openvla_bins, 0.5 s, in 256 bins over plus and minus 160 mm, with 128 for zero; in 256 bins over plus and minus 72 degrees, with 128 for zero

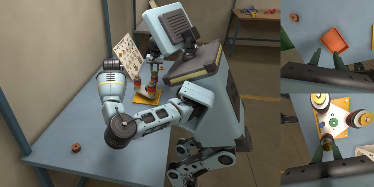R 99 -147 1308, 1 83 56, -99 -6 11, 28. L -122 57 941, 0 83 56, 68 -41 60, 40. Base. Camera 774, -1 -83 -56

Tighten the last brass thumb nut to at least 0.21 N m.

128 128 129 129 215 186 40 128 128 128 128 128 128 93 128 128 128
